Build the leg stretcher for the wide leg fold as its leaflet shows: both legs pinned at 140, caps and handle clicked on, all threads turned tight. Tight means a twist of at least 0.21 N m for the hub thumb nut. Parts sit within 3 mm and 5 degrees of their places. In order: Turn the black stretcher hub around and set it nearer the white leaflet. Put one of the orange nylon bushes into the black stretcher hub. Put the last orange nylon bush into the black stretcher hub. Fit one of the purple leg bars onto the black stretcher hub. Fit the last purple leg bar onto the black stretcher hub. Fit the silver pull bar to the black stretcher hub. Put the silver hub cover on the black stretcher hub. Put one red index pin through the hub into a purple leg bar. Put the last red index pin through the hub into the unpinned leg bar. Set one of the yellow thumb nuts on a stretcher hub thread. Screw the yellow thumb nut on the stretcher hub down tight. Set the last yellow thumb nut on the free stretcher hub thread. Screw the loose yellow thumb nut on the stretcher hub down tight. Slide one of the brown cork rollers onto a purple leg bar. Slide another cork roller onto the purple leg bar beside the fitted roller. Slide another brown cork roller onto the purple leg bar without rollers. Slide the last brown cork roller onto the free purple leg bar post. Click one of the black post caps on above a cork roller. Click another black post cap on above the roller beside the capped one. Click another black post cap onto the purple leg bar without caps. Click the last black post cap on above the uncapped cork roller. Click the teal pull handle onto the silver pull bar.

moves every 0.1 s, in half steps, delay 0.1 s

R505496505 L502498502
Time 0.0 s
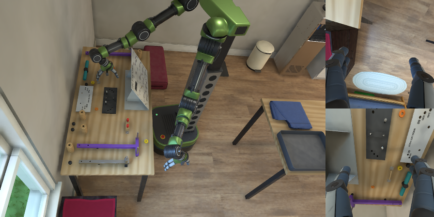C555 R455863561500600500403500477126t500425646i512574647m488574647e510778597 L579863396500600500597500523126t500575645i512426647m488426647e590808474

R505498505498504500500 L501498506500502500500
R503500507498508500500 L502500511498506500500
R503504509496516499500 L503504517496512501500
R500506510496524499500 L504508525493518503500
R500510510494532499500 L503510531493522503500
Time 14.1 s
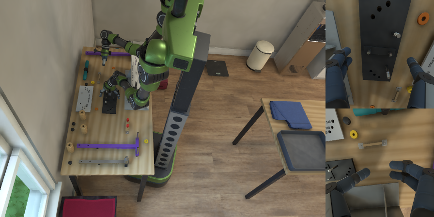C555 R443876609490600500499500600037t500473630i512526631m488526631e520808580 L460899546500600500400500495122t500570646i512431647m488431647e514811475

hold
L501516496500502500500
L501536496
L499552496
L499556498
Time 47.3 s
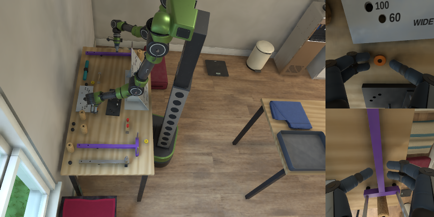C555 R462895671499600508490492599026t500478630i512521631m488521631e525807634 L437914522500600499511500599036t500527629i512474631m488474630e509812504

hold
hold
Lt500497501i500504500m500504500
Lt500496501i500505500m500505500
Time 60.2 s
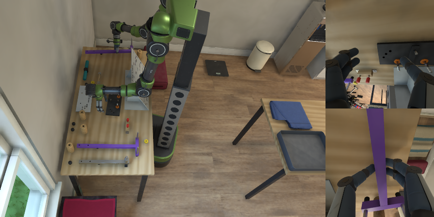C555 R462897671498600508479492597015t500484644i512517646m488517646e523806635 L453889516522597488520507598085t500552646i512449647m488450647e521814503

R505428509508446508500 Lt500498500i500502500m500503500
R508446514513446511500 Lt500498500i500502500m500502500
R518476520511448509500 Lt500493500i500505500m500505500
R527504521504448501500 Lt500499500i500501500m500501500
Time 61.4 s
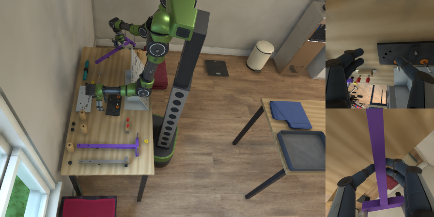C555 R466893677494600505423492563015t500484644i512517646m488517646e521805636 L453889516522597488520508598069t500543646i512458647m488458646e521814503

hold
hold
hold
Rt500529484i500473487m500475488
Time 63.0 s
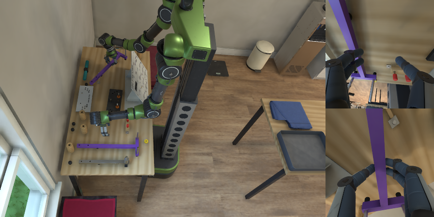C555 R453893622492600504412491547015t500484644i512517646m488517646e514805593 L467889461524597492503507600069t500543646i512458647m488458646e537814462

B489533526
B493520516
hold
hold
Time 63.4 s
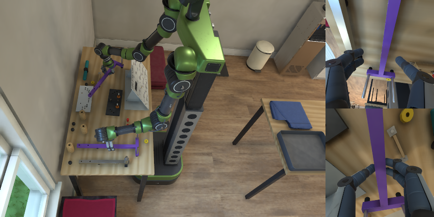C555 R450893598492600504409491540015t500484644i512517646m488517646e513805574 L477889439525597494495507600069t500543646i512458647m488458646e546814445

hold
hold
hold
hold
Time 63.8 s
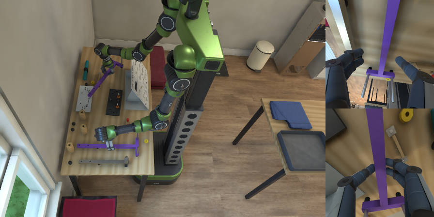C555 R450894600492600503409492540015t500484644i512517646m488517646e513805574 L476889440525597494495508600069t500543646i512458647m488458646e546814445

hold
hold
hold
hold
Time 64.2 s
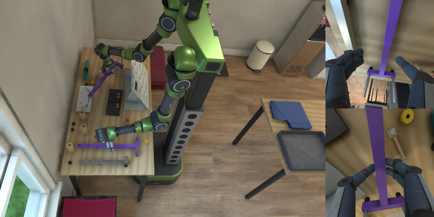C555 R450894599492600503409491540015t500484644i512517646m488517646e513805573 L477889439525597494495507600069t500543646i512458647m488458646e546814445

R502484502500494500500 L518502512t500495500i500505500m500505500
R504472500500486502500 L534506519
R506458500504476508500 L545518523t500495500i500505500m500505500
R508450500506470514500 L539526521t500495500i500505500m500505500
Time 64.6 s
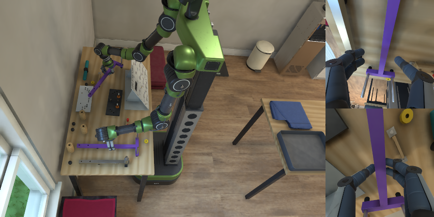C555 R450893599492600503408492538015t500484644i512517646m488517646e513805573 L478890441525597494495508600063t500540646i512461647m488461646e548814445

R504446508508462518500 L528528515t500497500i500502500m500502500
R502448518510456518500 L516524508t500494499i500505500m500505500
R501454530508450512500 Lt500499500i500501500m500501500
R507464540506448502500 L504508500t500495500i500504500m500504500
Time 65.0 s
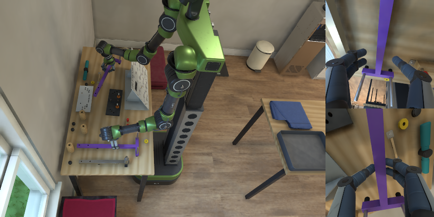C555 R450885600483598504403483520015t500484644i512517646m488517646e521809570 L483894444525597494495508600054t500535645i512464647m488464646e552815446

R521482550500450490500 Lt500501500i500501500m500501500
R535498555496452480500 Lt500501500
R537516551496456480500 Li500499500m500499500
R531524543496460486500
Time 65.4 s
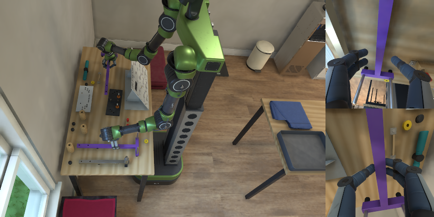C555 R452882608484599501402484492015t500484644i512517646m488517646e521809571 L484895444525597494495507600050t500534645i512467647m488467647e552815446

R519528530498466494500
R512524518500474498500
R506518508502482500500
R504510502502488500500
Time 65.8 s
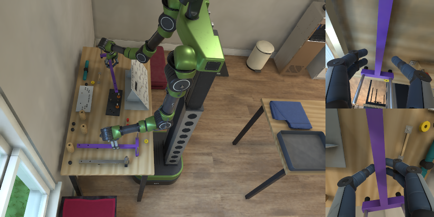C555 R456887614491599496404490473015t500484644i512517646m488517646e519808574 L484895444525597494495508600051t500535645i512466647m488466647e552815446

R502504500
hold
hold
hold
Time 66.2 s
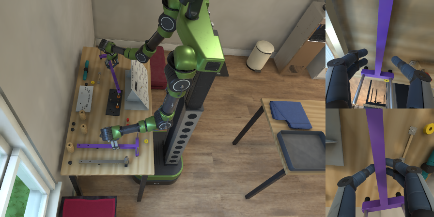C555 R456889614491600496406490468015t500484644i512517646m488517646e519808574 L484895444525597494495507600051t500535645i512466647m488466647e552815446

hold
Rt500528485i500473486m500474487
hold
R504492498
hold
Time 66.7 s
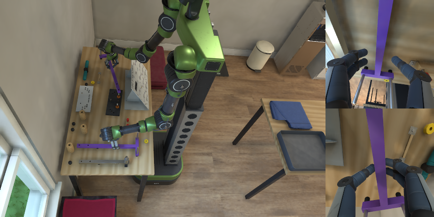C555 R456889614491600496406490468015t500484644i512516646m488517646e519808574 L484895444525597494495507600051t500535645i512466647m488466647e552815446

hold
R502494498
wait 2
R502494496
R504496496
R504506496
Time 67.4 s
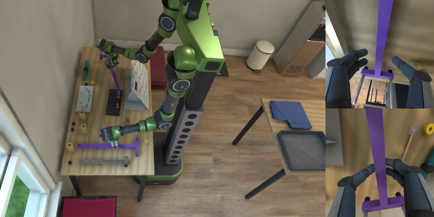C555 R456889614491600496406490468015t500484644i512516646m488517646e519808573 L484895444525597494495508600051t500535645i512466647m488466647e552815446

R504518496
R502522498
R502518498
R502512500
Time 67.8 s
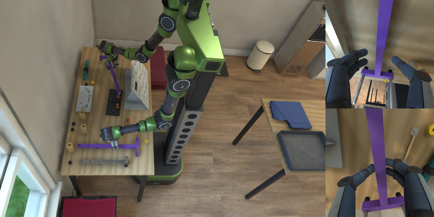C555 R456893614491600496406490468015t500484644i512516646m488517646e519807574 L484895444525597494495507600051t500535645i512466647m488466647e552815446

R502508498
R502506498
R502504498
hold
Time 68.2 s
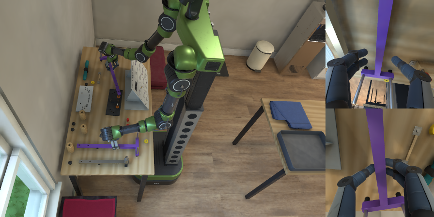C555 R456895614491600496406490468015t500484644i512516646m488517646e518807574 L484895444525597494495508600051t500535645i512466647m488466647e552815446

hold
hold
hold
hold
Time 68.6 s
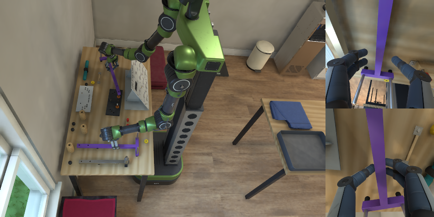C555 R456895614491600496406490468015t500484644i512516646m488517646e517807574 L484895444525597494495508600051t500535645i512466647m488466647e552815446

R502494500
hold
R504494500
hold
R506494502
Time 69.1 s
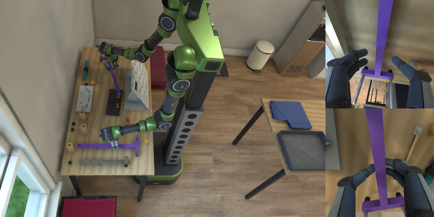C555 R456895614491600496406490468015t500484644i512516646m488516646e517807574 L484895444525597494495508600051t500535645i512466647m488466647e552815446

R504494502
R502494502
R498494502
R498494500
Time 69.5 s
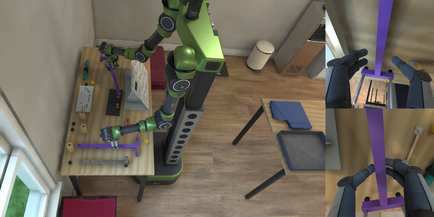C555 R457895614491600496406490468015t500484644i512516646m488516646e517807574 L484895444525597494495507600051t500535645i512466647m488466647e552815446

R498494498
R498494496
R500494496
R504496494
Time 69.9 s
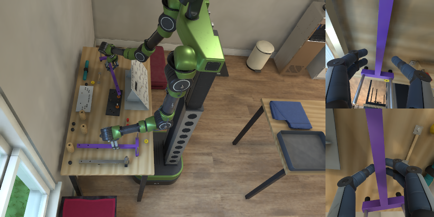C555 R456895614491600496406490468015t500484644i512516646m488517646e517807575 L484895444525597494495507600051t500535645i512466647m488466647e552815446

R506496496
R508496496
R508494500
R506494502
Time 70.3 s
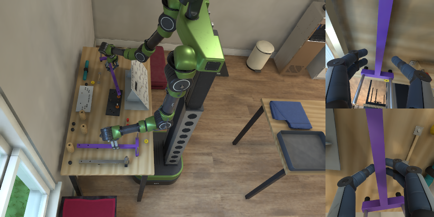C555 R456896614491600496406490468015t500484644i512516646m488516646e517807574 L484895444525597494495508600051t500535645i512466647m488466647e552815446

R504494504
R500494504
R498494502
R496494500
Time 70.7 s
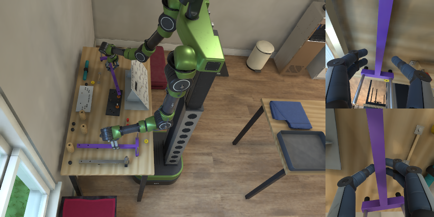C555 R457896614491600496406490468015t500484644i512516646m488516646e517807574 L484895444525597494495507600051t500535645i512466647m488466647e552815446

R496494498
R498492496
R502494496
R504494498
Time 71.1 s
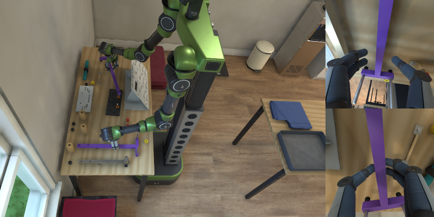C555 R456895614491600496406490468015t500484644i512516646m488517646e517807575 L484895444525597494495507600051t500535645i512466647m488466647e552815446

hold
hold
R504494498
hold
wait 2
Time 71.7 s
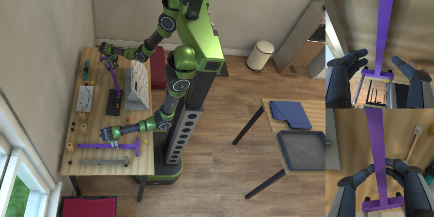C555 R456896614491600496406490468015t500484644i512516646m488516646e517807574 L484895444525597494495507600051t500535645i512466647m488466647e552815446

R502502498
R502512498
R502524498500500498500
R502530498
R502532500
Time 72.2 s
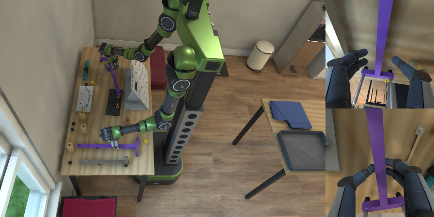C555 R456898614491600496406491468015t500484644i512516646m488516646e516806575 L484895444525597494495507600051t500535645i512466647m488466647e552815446

R502530500
R502524498
R502516498
R502508498
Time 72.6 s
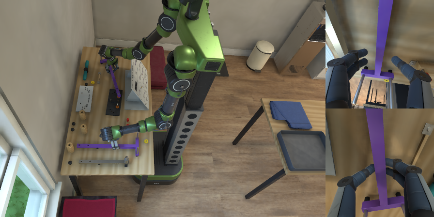C555 R456904614492600496406491468015t500484644i512516646m488516646e512804577 L484895444525597494495508600051t500535645i512466647m488466647e552815446

hold
R502498500
hold
hold
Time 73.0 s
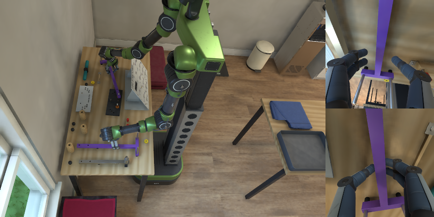C555 R456905614492600496406491468015t500484644i512516646m488516646e511803577 L484895444525597494495507600051t500535645i512466647m488466647e552815446

Rt500528486i500472485
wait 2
R502498498t500515494i500485494m500486495 L502500496
R502496498t500500499i500500501m500500501 L502500496498500500500
Rt500499500i500501500m500501500
R504494498t500498500i500503500m500503500
R504488498t500497499i500503499m500503499 L502498498
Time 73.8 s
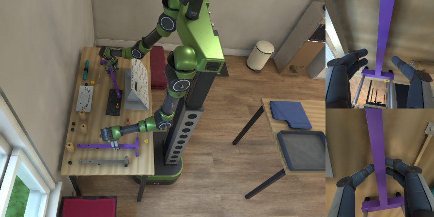C555 R456905614492600496406491468019t500481645i512518647m488518647e511803577 L484895443525597493495508600051t500535645i512466647m488466647e552815446

R502478498t500492500i500508500m500508500
R502460498502498502500t500484501i500516500m500516500
R502444492502494500500t500477501i500523500m500523500
R497432468502474500500t500473501i500527500m500527500
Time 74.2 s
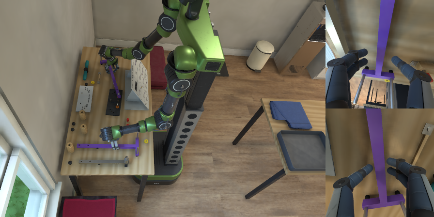C555 R456903614492600496406491468035t500474645i512526646m488526646e513805576 L484895443525597493495508600051t500535645i512466647m488466647e552815446

R493428440502452498500t500473500i500527500m500527500
R488430408502430498500
R485436382502418496500
R483440366502412498500
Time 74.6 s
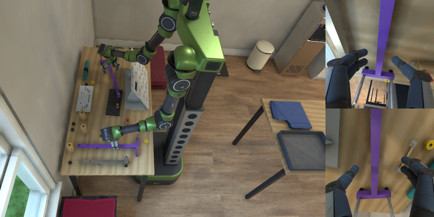C555 R455892607493600496414492449097t500443646i512556647m488556647e521809570 L484895443525597493495508600051t500535645i512466647m488466647e552815446

R483444358502410498500
R481448354502410498500
R481450354504410498500
R481452354504412498500
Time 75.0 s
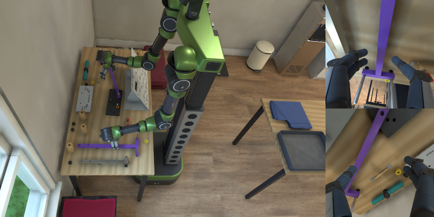C555 R452883585497600495448494415103t500439645i512560647m488560647e529812561 L484895443525597493495508600051t500535645i512466647m488466647e552815446

R481452354504412500500
R481454354502410500500
R481460358502410500500
R483468370502414500500
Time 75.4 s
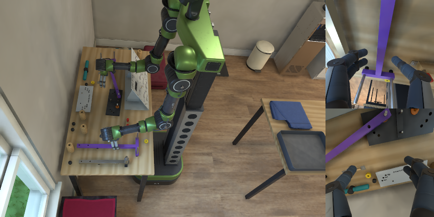C555 R449875562500600497494497400103t500439645i512560647m488560647e534813556 L484895443525597493495508600051t500535645i512466647m488466647e552815446

R485478388502424502500
R490492416500436502500
R495504442500450502500
R497508464500464500500
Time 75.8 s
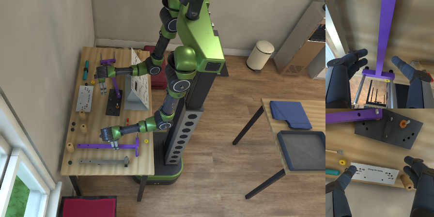C555 R446872543501600499537499407103t500439645i512560647m488560646e535813553 L484895443525597493495508600051t500535645i512466647m488466647e552815446

R499508478500476500500
R500504488
hold
hold
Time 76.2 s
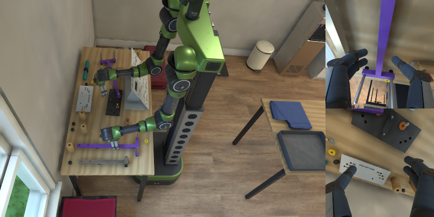C555 R446873538501600499552499415103t500439645i512560647m488560646e536813552 L484895443525597493495508600051t500535645i512466647m488466647e552815446

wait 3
R502500502
R502500504 L502498502
hold
hold
